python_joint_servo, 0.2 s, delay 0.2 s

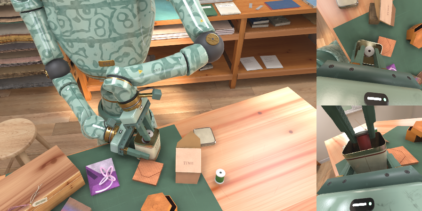R joints 15 -5 -33 64 -97 42 -111, 432 141 39, 35 92 -18, 93 -36 -1, 76. L joints 63 25 -83 100 96 -131 10, 432 141 103, 12 31 -94, 94 -34 0, 26. Torso joints 378. Camera 1002 176 727, -75 0 -67, 6 100 -6
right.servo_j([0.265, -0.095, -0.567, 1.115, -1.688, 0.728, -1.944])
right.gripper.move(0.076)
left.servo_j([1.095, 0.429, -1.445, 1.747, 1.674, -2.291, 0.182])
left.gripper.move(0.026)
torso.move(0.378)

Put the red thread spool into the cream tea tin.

right.servo_j([0.265, -0.099, -0.563, 1.105, -1.678, 0.733, -1.967])
right.gripper.move(0.066)
left.servo_j([0.995, 0.403, -1.439, 1.647, 1.478, -2.156, 0.051])
left.gripper.move(0.000)
